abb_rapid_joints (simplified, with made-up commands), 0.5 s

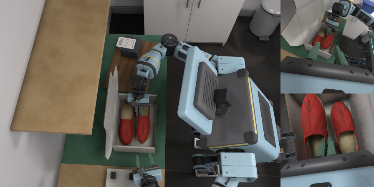R joints 127 34 -82 99 -75 71 -26, 535 -45 106, 0 50 -87, 100 0 0, 5. L joints 116 63 -38 105 -53 79 -24, 488 236 331, 21 -84 -49, -97 -24 1, 44. Torso joints 254. Base. Camera 450 458 1465, 5 -42 -91, -100 -5 -4
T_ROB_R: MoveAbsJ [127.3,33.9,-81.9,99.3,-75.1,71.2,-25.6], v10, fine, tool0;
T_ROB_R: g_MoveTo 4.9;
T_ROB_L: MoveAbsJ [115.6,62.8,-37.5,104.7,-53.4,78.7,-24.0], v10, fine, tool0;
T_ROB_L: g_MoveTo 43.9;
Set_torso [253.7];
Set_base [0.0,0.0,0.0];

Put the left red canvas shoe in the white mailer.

T_ROB_R: MoveAbsJ [121.7,34.5,-84.1,100.0,-79.9,66.7,-27.0], v150, fine, tool0;
T_ROB_R: g_MoveTo 0.0;
Set_base [0.1,-0.2,0.0];
